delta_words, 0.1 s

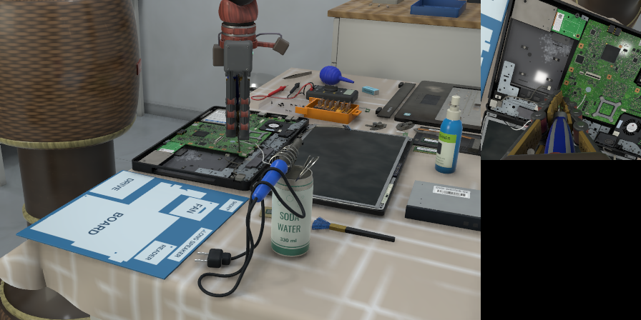R -2 395 1099, 0 100 0, 1 0 100, 10. Base. Camera 457, 0 39 92, 100 -1 0

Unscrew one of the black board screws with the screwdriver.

R down 2 near 1 ccw 17 close 9 B500500500
